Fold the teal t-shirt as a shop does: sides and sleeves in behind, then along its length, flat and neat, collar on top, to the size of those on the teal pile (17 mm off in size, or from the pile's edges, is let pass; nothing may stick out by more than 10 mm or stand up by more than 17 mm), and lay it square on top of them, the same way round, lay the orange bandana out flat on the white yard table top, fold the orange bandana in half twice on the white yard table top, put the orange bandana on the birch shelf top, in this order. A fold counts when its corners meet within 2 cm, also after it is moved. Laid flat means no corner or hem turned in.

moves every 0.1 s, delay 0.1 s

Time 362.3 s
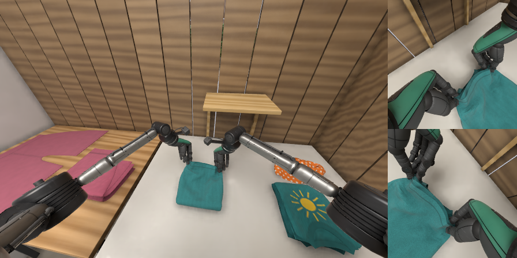C532 R528618354498593464481535592000t516541625i522554627m502547625r488546621l472549609e580562279 L491610360523590464454477414000t515462624i522449626m505453623r487453622l472451609e416568290

R499507501497498498500 L500499499499500497500
L500498500
hold
hold
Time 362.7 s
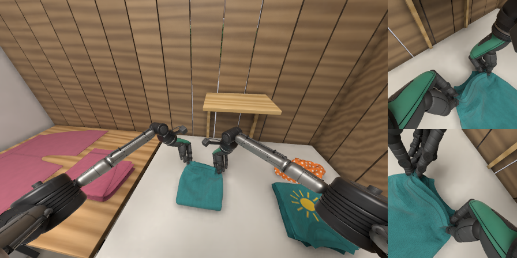C532 R527621355502591459480540589000t516541625i522554627m502547625r488546621l472549609e576561281 L491609360527589463453478414000t515462624i522449626m505453623r487453622l472451609e416569289

R500500500
hold
hold
R500499500499500500500t503534482i497478490m502494496r499504501l499503501
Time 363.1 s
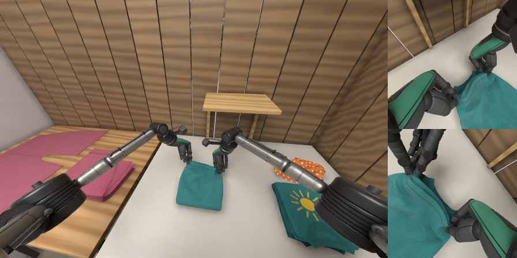C532 R527621355502591460480540589000t516541625i522554627m502547625r488546621l472549609e576562281 L491609360527589463453478414000t515462624i522449626m505453623r487453622l472451609e416569289

Rt500510495i499498499m501509500r498513502l498512502
R500499501499499499500t499483500i499515500m500525503r499524501l499523501
R500499501499498499500t499475500i499519499m500523501r499525499l501524500
R499499502498498499500t499472500i499520498m502518499r501517499l502516499
